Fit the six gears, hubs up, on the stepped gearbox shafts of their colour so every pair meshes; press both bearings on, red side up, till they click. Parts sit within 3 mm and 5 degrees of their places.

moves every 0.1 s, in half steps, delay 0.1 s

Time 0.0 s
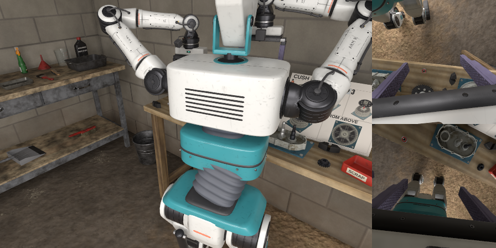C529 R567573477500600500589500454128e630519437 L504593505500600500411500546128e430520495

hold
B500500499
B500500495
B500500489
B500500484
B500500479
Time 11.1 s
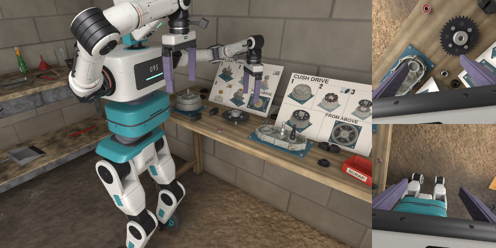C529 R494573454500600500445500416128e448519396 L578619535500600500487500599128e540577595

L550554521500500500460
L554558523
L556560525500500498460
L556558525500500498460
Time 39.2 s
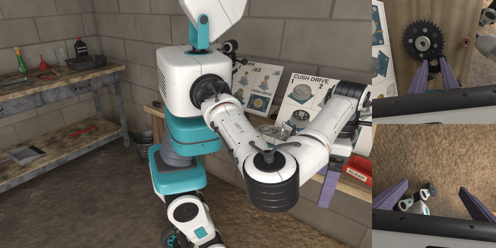C529 R589622375500600500458500409128e533571328 L555627555500600500453500412029e499580597

L545498453500462498500e574508485
L547498453500464500500e572492485
L547498453500464500500e566484485
L547498453500462498500e564478481
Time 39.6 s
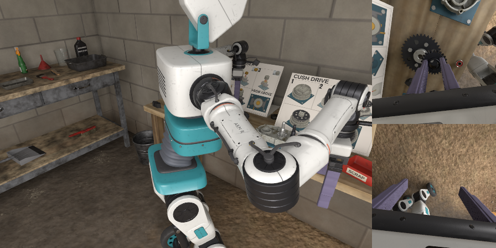C529 R589622375500600500458500409128e533571328 L566627544500600500480500402029e515580593

L547498453500462498500e562474479
L547498453498464498500e562482473
L545498453498464498500e559492469
L545498453498462498500e555488467
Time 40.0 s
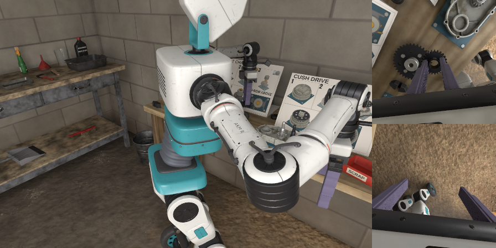C529 R589622375500600500458500409128e533571328 L575627535500600500505500400029e526576590

L547498453500462500500e555482465
L547498453500464500500e555486461
L547500453500464498500e549494463
L547498453500464498500
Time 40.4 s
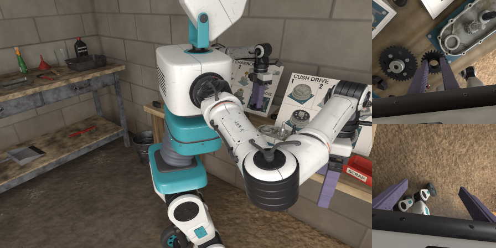C529 R589622375500600500458500409128e533570328 L585627525499600500533501406029e538574582

L545498453500464498500
L545496453500464498500
L545498453498462498500
L547498453498462500500
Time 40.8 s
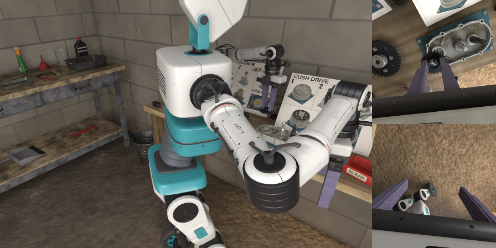C529 R589622375500600500458500409128e533571328 L596627513500600500561500421029e551573569

L547498455500464500500
L547498453500464498500
L545500453500464498500
L545500455500464498500
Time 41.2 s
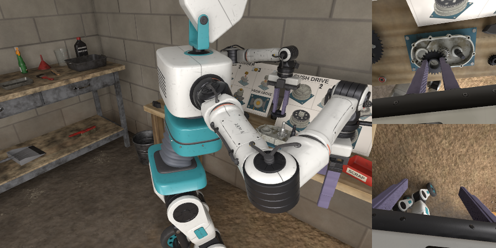C529 R589622375500600500458500409128e533571328 L606627504500600500579500438029e557572560

L547504455500464498500
L545510455500464498500
L533516465500470498500
L522518478500478498500
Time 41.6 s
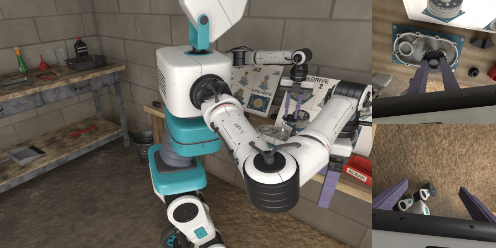C529 R589622375500600500458500409128e533571328 L616628494500600500593500462029e563572547

L512512490500488500500
hold
hold
hold
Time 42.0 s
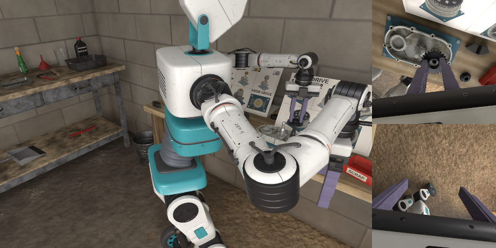C529 R589622375500600500458500409128e533571328 L619631491500600500596500473029e565573542

L500502498
L500510494
L500530496
L500550498
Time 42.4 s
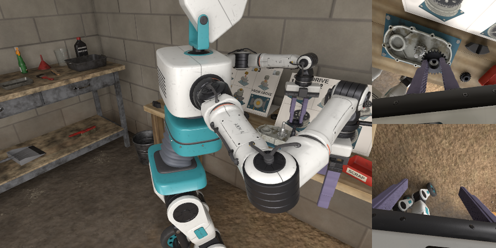C529 R589622375500600500458500409128e533571328 L619633491500600500596500472029e565574542

L498560500
L500556500500498500500
L500536500500484498500
L498516500500470498500
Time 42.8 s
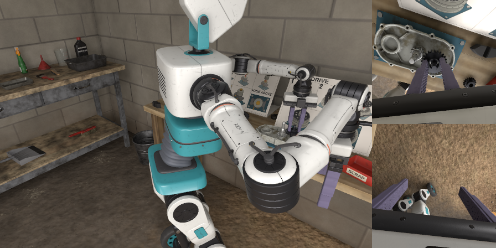C529 R589622375500600500458500409128e533571328 L619644491500600500596500473029e564579542

L500506500500464500500
L500504500498462502500
L498502500500464500500
L498502500500466500500
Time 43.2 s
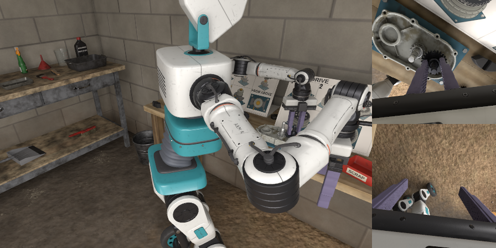C529 R589622375500600500458500409128e533571328 L619647491500600500600500498029e564581542

L500500500500480500500
L500500500
L500498500500498500500
hold
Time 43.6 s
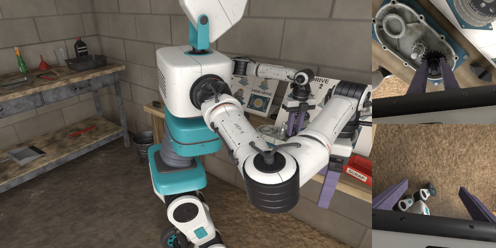C529 R589622375500600500458500409128e533571328 L619648491500600500599500514029e564582542

hold
L500506500
L500514500
L500516500
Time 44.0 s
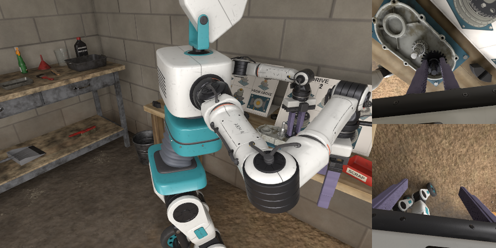C529 R589622375500600500458500409128e533571328 L619648491500600500599500515029e564582542

L500512500500500500513
hold
hold
hold
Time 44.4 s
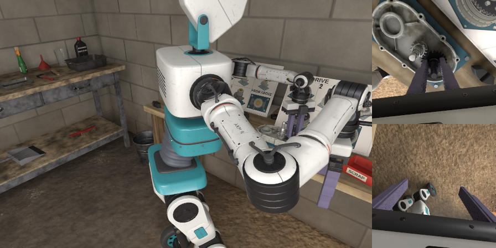C529 R589622375500600500458500409128e533571328 L619651491500600500599500515029e564583542

hold
hold
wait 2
L500466500
L498430502
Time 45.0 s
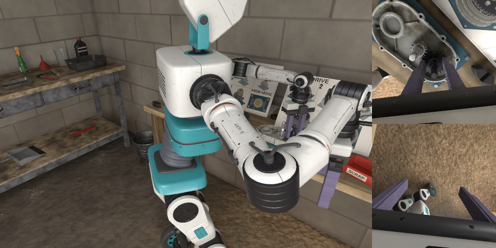C529 R589622375500600500458500409128e533571328 L619650491500600500599500515042e564582542

L488408510
L474408522500498500500
L453434543500496500500
L429466563500496502516
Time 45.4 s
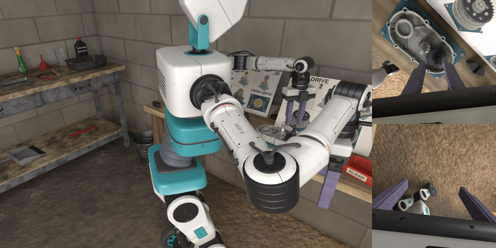C529 R589622375500600500458500409128e533571328 L616633493501600500599499516042e563575546

L419484573500496502500
L417490574500494502500
L415492574e438486587
L415494574500496504500e432478583
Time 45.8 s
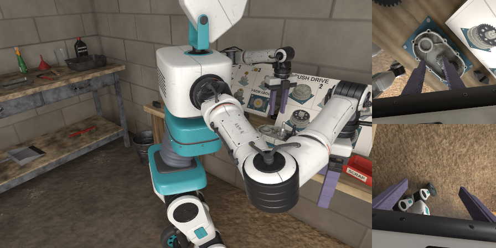C529 R589622375500600500458500409128e533571328 L598627510502600500598499520058e550574571

L415492574500494504500e427492573
L415494574500494502500e421500565
L417494574500494502500e413496564
L415494574
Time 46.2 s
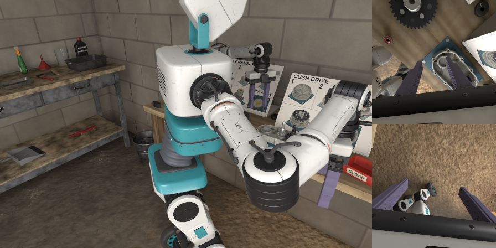C529 R589622375500600500458500409128e533571328 L579625526502600500597499523058e532572587

L415492574500496504500
L417490576500494504500
L417492576500494502500
L415494574502496502500
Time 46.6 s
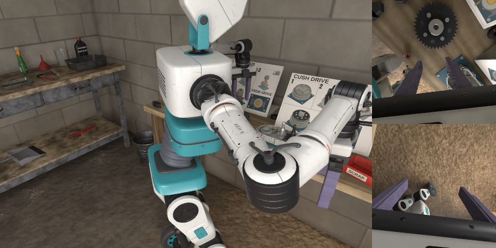C529 R589622375500600500458500409128e533572328 L564623540501600500596499526058e514571595

L415492574502496502500
L417492574500496502500
L417492574500494502500
L417492574
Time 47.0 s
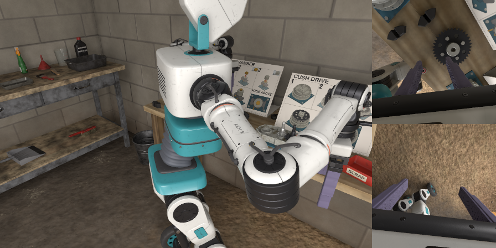C529 R589622375500600500458500409128e533572328 L546621556501600500595499530058e484568598

L417490574500496502500
L417490572500494502500
L417492574
L417492574502496502500
